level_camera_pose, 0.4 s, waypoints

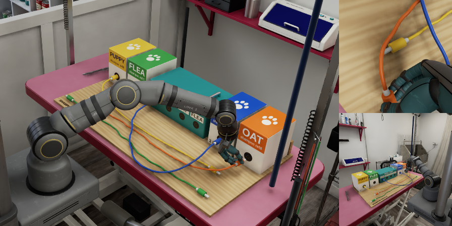R 302 993 1231, 71 69 -16, -53 67 52, 12, tips 13 26 104, 18 51 105, 3 51 105. Base. Camera 1889, 4 55 83, 100 -7 0
R576748558571569484447567552012t500500500i500500500m500500500 B500500500

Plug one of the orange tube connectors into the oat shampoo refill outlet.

R577748559573567488447567552000t500513496i499491497m500496498
